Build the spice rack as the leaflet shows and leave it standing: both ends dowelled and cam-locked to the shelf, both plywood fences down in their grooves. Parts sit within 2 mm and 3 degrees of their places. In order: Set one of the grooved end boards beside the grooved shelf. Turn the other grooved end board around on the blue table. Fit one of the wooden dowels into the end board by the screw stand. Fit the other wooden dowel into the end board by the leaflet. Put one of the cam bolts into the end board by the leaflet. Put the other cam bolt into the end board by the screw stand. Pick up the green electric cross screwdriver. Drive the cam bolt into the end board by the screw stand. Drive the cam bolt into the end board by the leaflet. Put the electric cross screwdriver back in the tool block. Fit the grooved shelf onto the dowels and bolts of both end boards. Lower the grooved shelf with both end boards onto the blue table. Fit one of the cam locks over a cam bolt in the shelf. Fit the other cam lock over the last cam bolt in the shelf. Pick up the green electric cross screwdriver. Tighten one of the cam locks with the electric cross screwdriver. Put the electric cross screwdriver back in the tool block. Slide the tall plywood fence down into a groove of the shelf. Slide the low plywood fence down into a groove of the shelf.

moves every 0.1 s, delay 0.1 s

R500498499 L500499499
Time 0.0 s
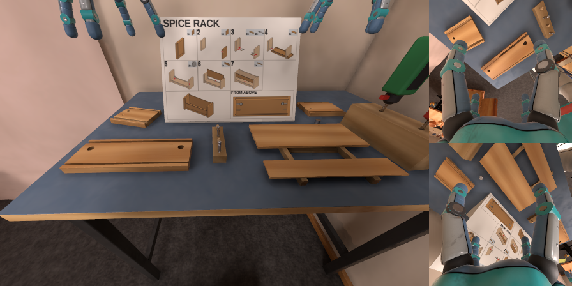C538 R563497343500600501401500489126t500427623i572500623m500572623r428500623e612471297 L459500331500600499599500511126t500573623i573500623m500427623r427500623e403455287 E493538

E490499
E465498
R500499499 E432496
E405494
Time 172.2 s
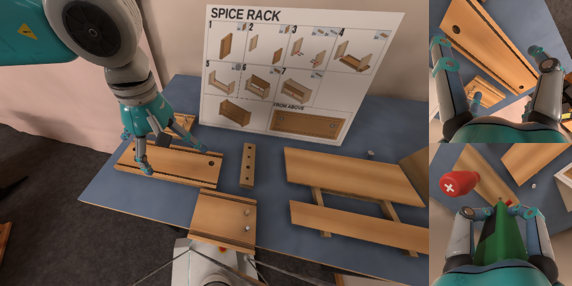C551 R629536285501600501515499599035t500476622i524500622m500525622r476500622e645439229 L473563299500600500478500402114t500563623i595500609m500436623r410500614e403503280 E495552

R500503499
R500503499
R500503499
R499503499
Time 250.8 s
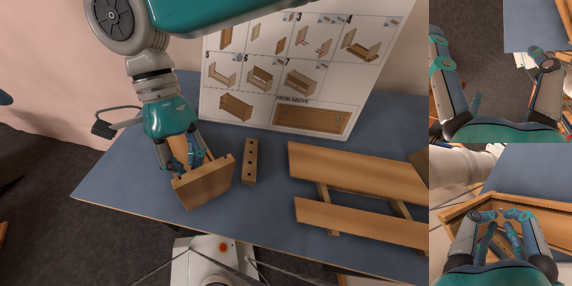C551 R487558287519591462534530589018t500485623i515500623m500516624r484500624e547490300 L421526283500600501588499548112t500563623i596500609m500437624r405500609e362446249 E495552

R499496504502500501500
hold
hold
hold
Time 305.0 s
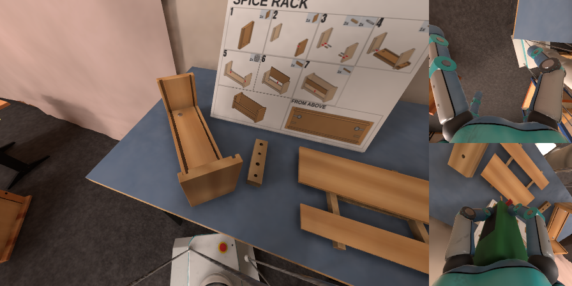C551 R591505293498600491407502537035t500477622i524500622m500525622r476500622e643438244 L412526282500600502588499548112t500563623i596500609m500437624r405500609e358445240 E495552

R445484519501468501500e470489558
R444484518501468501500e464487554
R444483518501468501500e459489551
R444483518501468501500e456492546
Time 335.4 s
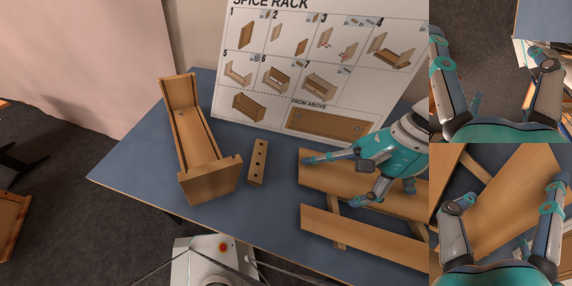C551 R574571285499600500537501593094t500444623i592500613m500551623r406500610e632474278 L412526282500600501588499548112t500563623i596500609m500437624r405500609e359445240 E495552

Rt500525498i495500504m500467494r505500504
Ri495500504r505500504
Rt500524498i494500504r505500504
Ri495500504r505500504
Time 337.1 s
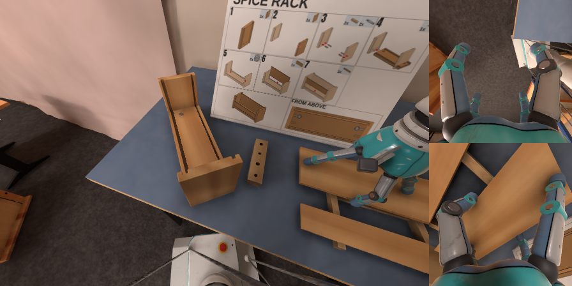C551 R574569285500600500537500593093t500445623i589500614m500551623r411500614e632474277 L412525282500600501588499548117t500565624i565500623m500435624r437500625e358445240 E495552

R491454511503499501500 Lt500493500i489500500m500510500r508500499
R484451522506499501500 Lt500494500i488500500m500511500r510500500
R478454531508498502500e492475511 Lt500494500i487500500m500512500r511500500e500499500
R475455535509497503500e488475513 Lt500494500i488500500m500511500r511500500
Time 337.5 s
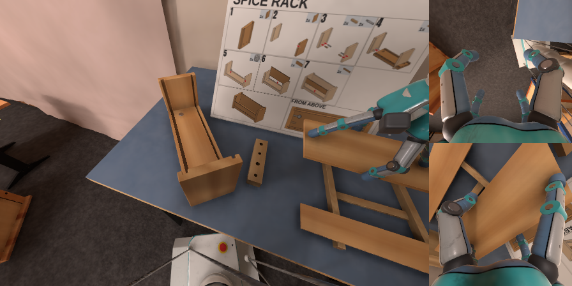C551 R568551293498600507536494593093t500445623i589500614m500551623r411500614e633464278 L412525282500600502588499548095t500556623i552500623m500447623r446500624e358445240 E495552

R475455536509497503500 Lt500493500i488500500m500511500r511500500
R475456536509498503500 Lt500493500i488500500m500512500r511500500
R475457535509497503500 Lt500492500i488500500m500512500r512500500
R472460529510495505500 Lt500492500i488500500m500512500r512500500
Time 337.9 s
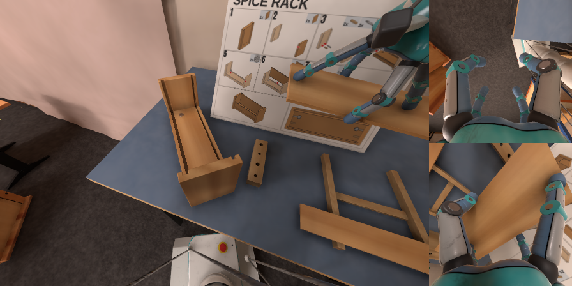C551 R557532309493598521532483593093t500445623i589500614m500551623r411500614e628455283 L412526282500600502587499548074t500548623i538500623m500460623r459500624e359445240 E495552

R469464520511491507500 Lt500490500i488500500m500512500r512500500
R465471508513484512500 Lt500488500i488500500m500513500r513500500
R460477498514478516500 Lt500488500i495500500m500512500r513500500
R459480493514476517500e503504498 Lt500488500i494500500m500506500r506500500
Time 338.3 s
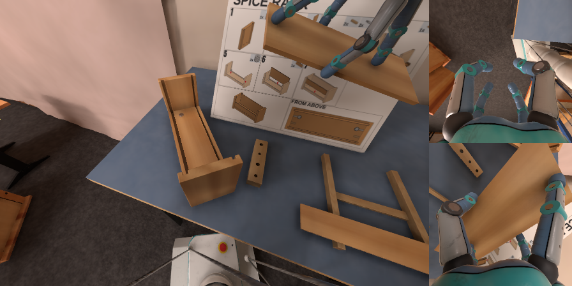C551 R542518316474590535518469593093t500445623i589500614m500551623r411500614e625450285 L412526282500600501588499548049t500535623i525500623m500473624r472500624e359445240 E495552

R458481491515475518500e501507499 Lt500487500m500505500r506500500
R457482491515475518500e499511502 Lt500495498i491500497m500508497r509500497
R457482491514475518500 L502498501500498500500t500485493i476500488m500524488r525500487
R457482492514475518500 L513495510500490500500t500496499i495500498m500506498r506500498
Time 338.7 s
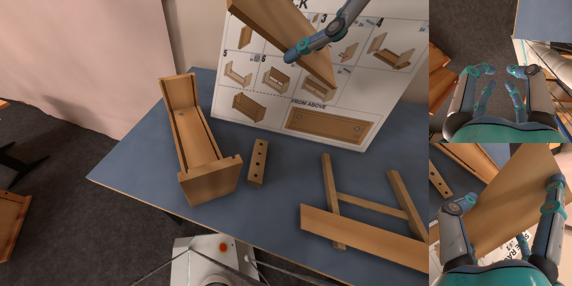C551 R522509313439571536494450587093t500445623i589500614m500551623r411500614e625453285 L413526282500600501587499549028t500523622i518500622m500482622r482500623e359445240 E495552

R458483492515475517500 L524493521499481499500t500486495i485500492m500515492r515500492
R459485493515475518500 L534490530498473499500t500505504i512500506m500488506r487500506
R462488493514475518500 L539488534498468499500t500504503m500489505
R470495493517476517500 L541483532499466499500m500488505
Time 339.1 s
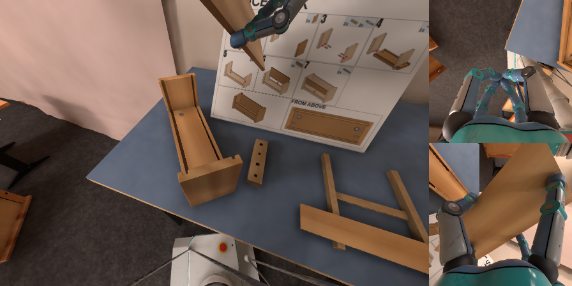C551 R503502309412544520479429568093t500445623i589500614m500551623r411500614e621461290 L424523292501600500567500574013t500515621i511500619m500489620r489500620e363446253 E495552

R478503494519478516500 L539478528499466500500
R487513493521480516500 L537472523499466500500
R494520494522481517500 L537466519500466500500e529483526
R498524494522481517500 L536462516500466501500e529479522
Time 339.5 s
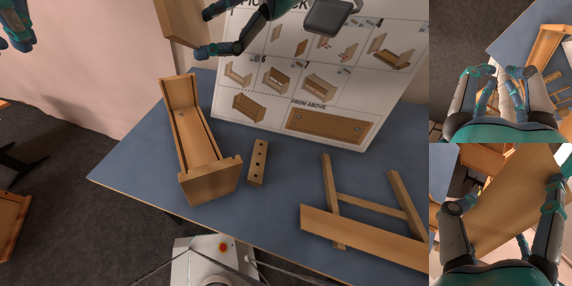C551 R494505307402519498482408536093t500445623i589500614m500551623r411500614e615469294 L441513304501600498522501598026t500520623i520500623m500480623r480500623e376444271 E495552

R499523494522481515500 L536461514500466501500e531479520
R498518494518485512500 L537466514500466500500e533481519
R499512495512489509500 L538472514500466500500e536483518
R500505497506494505500 L543480514500466501500
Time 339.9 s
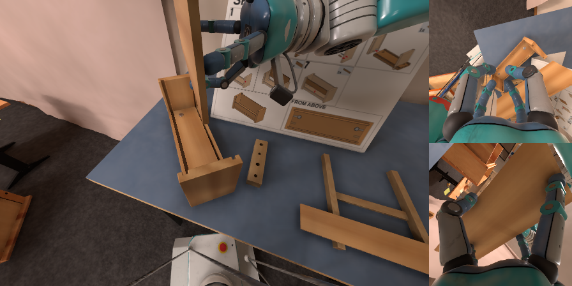C551 R494515304403502476496400504093t500445623i589500614m500551623r411500614e609482296 L458498311500600499471501596027t500520623i520500623m500480623r480500623e390435280 E495552

L548489513500466500500
L550496513501466500500
L549499513501467500500
L540500509501474500500
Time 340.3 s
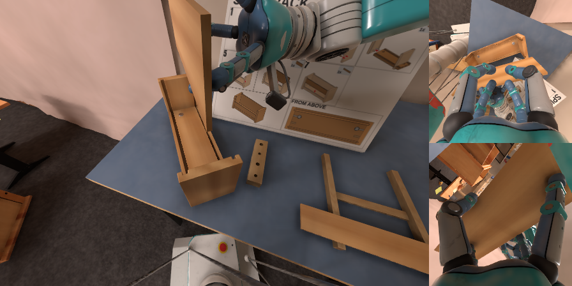C551 R494516304404501472499400501093t500445623i589500614m500551623r411500614e607484296 L479494317500600499427500568027t500520623i520500623m500480623r480500623e410431288 E495552

L526500506501483500500
R499499499 L514498503501490500500
L506498500
L502499499500499499500
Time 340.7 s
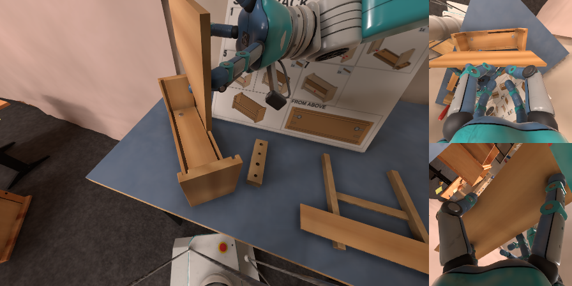C551 R494516304404501472499400501093t500445623i589500614m500551623r411500614e607484296 L489494320499600500413500550027t500520623i520500623m500480623r480500623e423430291 E495552

hold
hold
hold
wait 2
L499506499
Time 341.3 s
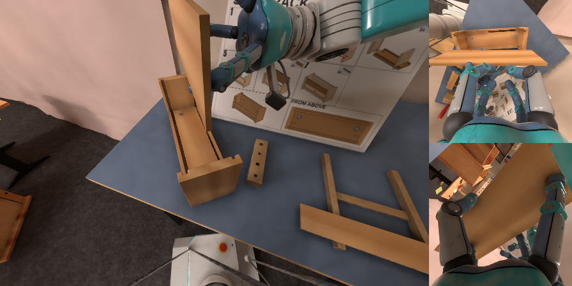C551 R494516304404501473499400501093t500445623i589500614m500551623r411500614e607484296 L489494320500600500413500549027t500520623i520500623m500480623r480500623e423430291 E495552

L498514499501500500500
L498518499
L498519499
L499519499
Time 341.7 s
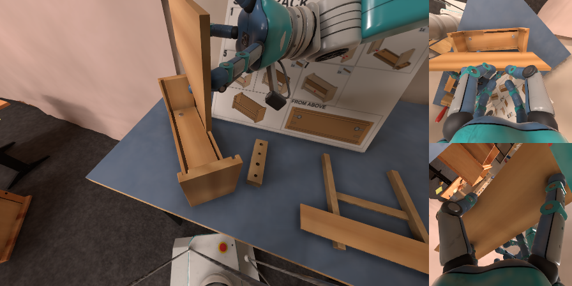C551 R494516304404501473499400501093t500445623i589500614m500551623r411500614e607484296 L488500320500600500413500549027t500520623i520500623m500480623r480500623e422433292 E495552

L499516499
L500512499
L500509499
L500504498
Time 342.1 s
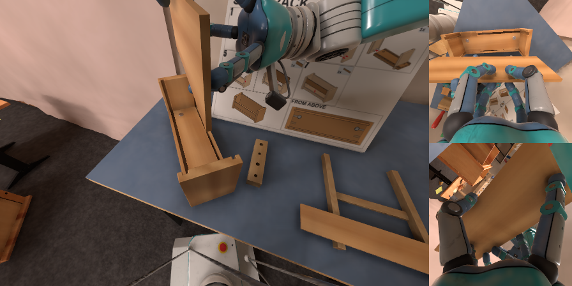C551 R494516304404501473499400501093t500445623i589500614m500551623r411500614e607484296 L488507320500600500413500549027t500520623i520500623m500480623r480500623e422437293 E495552

hold
hold
hold
Lt500495500i495500500m500505500r505500500
hold
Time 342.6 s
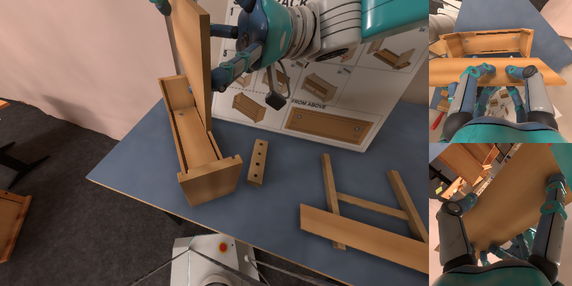C551 R494516304404501473499400501093t500445623i589500614m500551623r411500614e607484296 L488509320500600500413500549027t500520623i520500623m500480623r480500623e422437293 E495552

Lt500495500i495500500m500506500r506500500
Lt500495500i494500500m500506500r506500500
Lt500495500i494500500m500506500r506500500
Lt500495500i494500500m500506500r506500500
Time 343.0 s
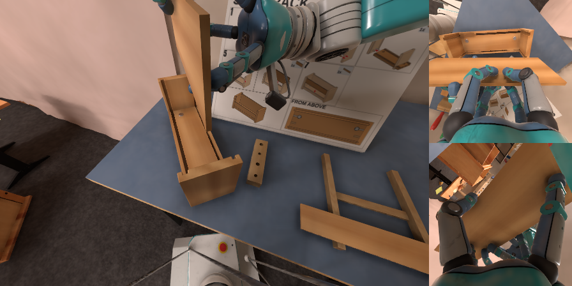C551 R494516304404501473499400501093t500445623i589500614m500551623r411500614e607484296 L488509320500600500413500549014t500513623i514500624m500486624r486500624e422437293 E495552

L500499499i494500499m500501499r501500499
Lt500493495i489500493m500512493r512500493
Lt500480486i472500478m500530478r529500478
Lt500471475i461500460m500541460r540500460
Lt500470474i461500457m500541456r541500457
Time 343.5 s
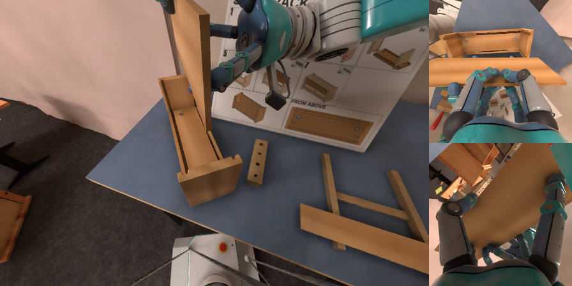C551 R493516304404501472499400501093t500445623i589500614m500551623r411500614e607484296 L488509320500600500413500549006t500509622i509500622m500489623r489500622e422437293 E495552

Lt500472475
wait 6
Rt500512500i497500502m500483499r503500502
Rt500499500i500500501m500500501r500500501
Rt500498500m500501500
Rt500497500m500502500
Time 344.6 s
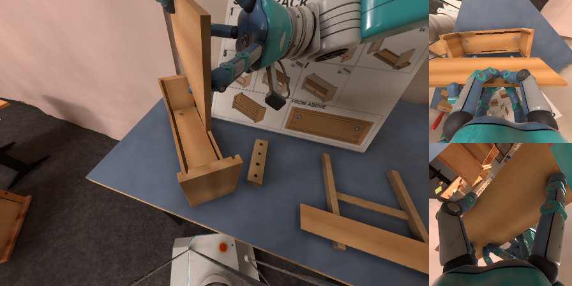C551 R493516304404501472499400501096t500443623i590500614m500552624r410500614e607484296 L488509320501600500413500549005t500508621i509500622m500490623r490500622e422437293 E495552

Rt500497500i501500499m500503500
R500498499t500494500m500508500r496500496 Lt500473477
Rt500493500i508500493m500510500r496500497
Rt500496500i506500495r495500496
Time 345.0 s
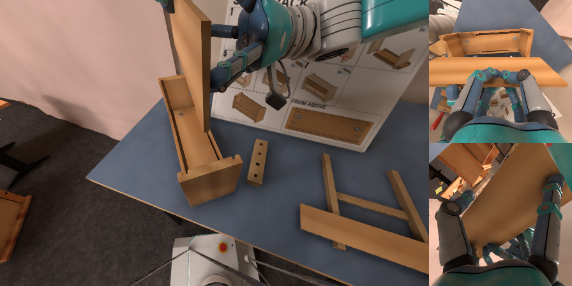C551 R494516304404501472499400501106t500438623i589500615m500557624r411500615e607484296 L488509320500600500413500549005t500508621i509500622m500490623r490500622e422437293 E495552

Rt500499500i507500494r496500497 L500498499
Rt500501500i504500496r497500497
Rr497500497
Ri503500497r497500497
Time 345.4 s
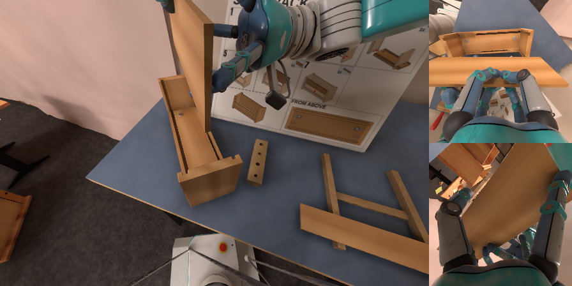C551 R494515304404501472499400501114t500436623i593500611m500563624r407500612e607484296 L488509320500600500413500549005t500508621i509500622m500490623r490500622e422437293 E495552

Rr498500498
Ri503500497
Ri503500497
Rr498500498
hold
Rr497500497
Lt500473478i461499457r540499457
R510498502
R527498507
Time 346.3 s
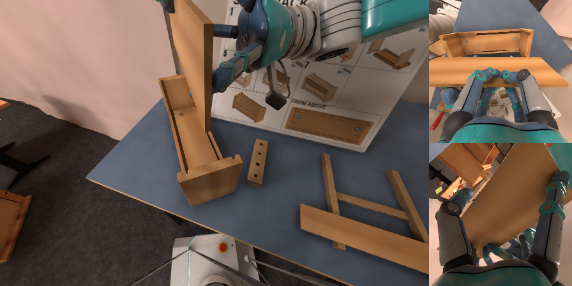C551 R494516304404501473499400501114t500436623i592500612m500563623r410500614e607484296 L488509320500600500413500549005t500508621i509500622m500490623r490500622e422437293 E495552

R541500508500501499500
R548503506499503497500 Li461499457r540499458
R544510496497509492500 L495502496500499500500i461499457r540499458
R534521482494518485500 L486510492500498499500i461499457r540499458
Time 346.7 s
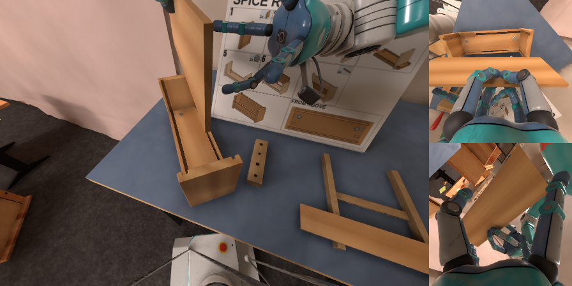C551 R509516307403503475497400501114t500436623i592500612m500563623r410500614e617479291 L488509320500600500413500549005t500508621i509500622m500490623r490500622e422437293 E495552

R526526477491522480500 L479517488499498497500i461499457r540499458
R525527481489520476500 L475521486499497497500i461499457r540499458
R526526489488518475500 L479520489499498498500i461499457r540499458
R527525496487517474500 L489515494499499499500t500474478i461499456r540499457
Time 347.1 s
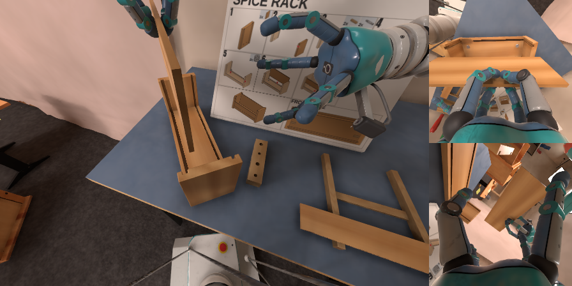C551 R523528300404529501472406519114t500436623i592500612m500563623r410500614e631473279 L480516316503600500411503546005t500508621i509500622m500490623r490500622e413440292 E495552

R527524499486516474500 L497510498i461499456r540499457
R528524501485516473500 L500506499i461499456r540498457
R528524501485515473500 L500503500i461498456r540498457
R527524501486515473500 Li461498456m499541455r540498457
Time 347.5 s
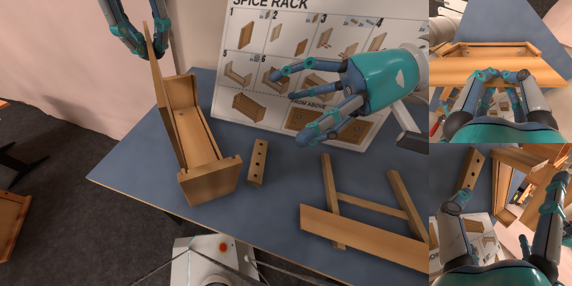C551 R535540300425565513447430548114t500436623i592500612m500563623r410500614e630460280 L477522314504600499411504545005t500508621i509500622m500490623r490500622e410443292 E495552

R530521498486516473500 L500499499i461498456r540498457
R534515492487517473500 Li461498456r540498457
R538507484489517473500e489486506 Li461498456r540498457
R542501476489517473500e504497496 Li461498456r540498457
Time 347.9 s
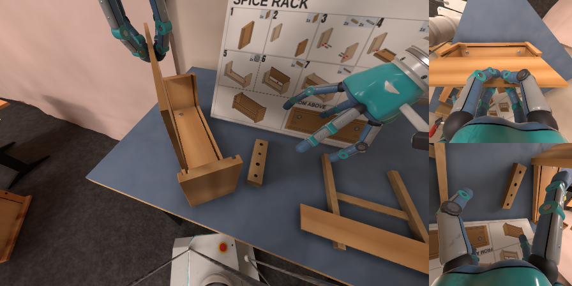C551 R550550299460591511441466573114t500436623i592500612m500563623r410500614e620448289 L477522314504600499411504545005t500508621i509500622m500490623r490500622e410443292 E495552

R539498475490516476500e510505493 Li461498456r540498457
R530497481493512482500e506504496 Li461498456r540498457
R518498488496507488500 Li461498456r540498457
R508499494498503495500 Lt500474479i461498456r540498457
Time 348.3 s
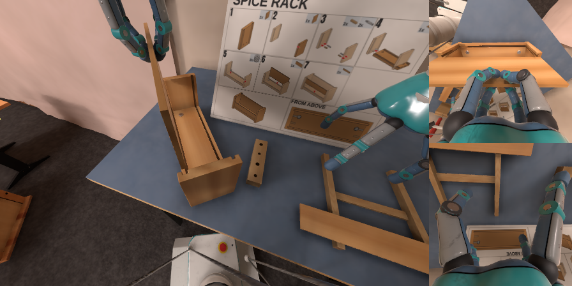C551 R567551289495600502454496589114t500436623i592500612m500563623r410500614e622448287 L477522314504600499411504545005t500508621i509500622m500490623r490500622e410443292 E495552

Li461498456r540498457
R500499500500500500500 Li460498456r540498457
Li460498456r540498457
L500499499i460498456r540498457
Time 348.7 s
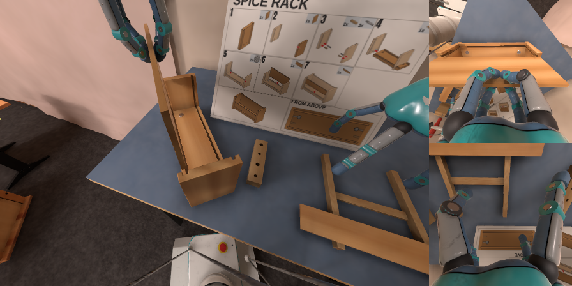C551 R569551288500600500456500590114t500436623i592500612m500563623r410500614e622448287 L477522314504600499411504545005t500508621i509500622m500490623r490500622e410443292 E495552

R500498499 L501501499501500500500i460498456r540498457
L502502499502500500500i460498456r540498457
L501503498i460498456r540498457
L500503498501500500500i460498456r540498457
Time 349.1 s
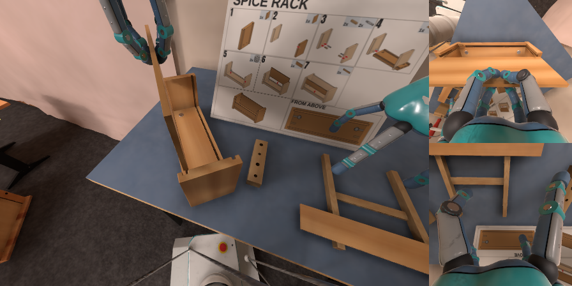C551 R569551288500600500456500590114t500436623i592500612m500563623r410500614e622448287 L477523314504600500411504545005t500508621i509500622m500490623r490500622e411444293 E495552

L500502499501500501500i460498455r540498457
L501500499i460498455r540498457
L502499499i460498456m499541455r540498457
Li460498456m499541455r540498457
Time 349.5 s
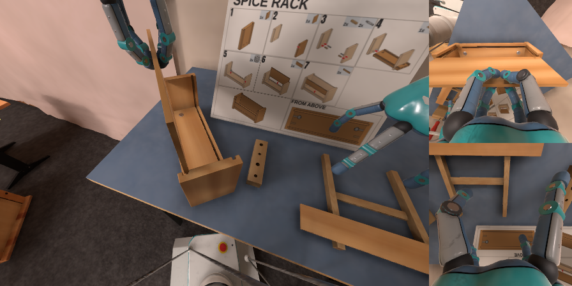C551 R569551288500600500456500590114t500436623i592500612m500563623r410500614e622448287 L478525314503600501411502546005t500508621i509500622m500490623r490500622e411444293 E495552

Li460498456r540498457
L498499499t500475480i460498456r540498457
L497498499i460498456r540498457
L498499498i460498456r540498457
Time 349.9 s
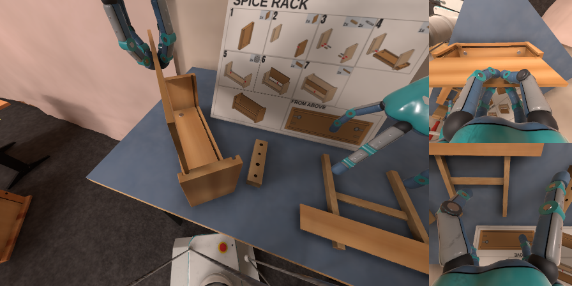C551 R569551288500600500456500590114t500436623i592500612m500563623r410500614e622448287 L478525314503600501411502546005t500508621i509500622m500490623r490500622e411444293 E495552

L501500498501500500500i460498456r540498457
L502501498i460498456r540498457
L502502497i460498456r540498457
L501502498i460498456r540498457
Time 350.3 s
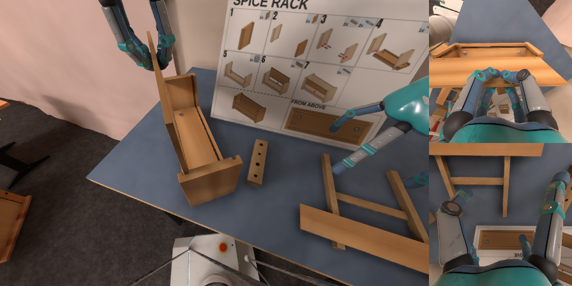C551 R569551288500600500456500590114t500436623i592500612m500563623r410500614e622448287 L478525313504600502411502545005t500508621i509500622m500490623r490500622e411444293 E495552

L500502499500500500500i460498456r540498457
L500501500499501500500i460498456r540498457
L501500500i460498456r540498457
Li460498455m499541454r540498457
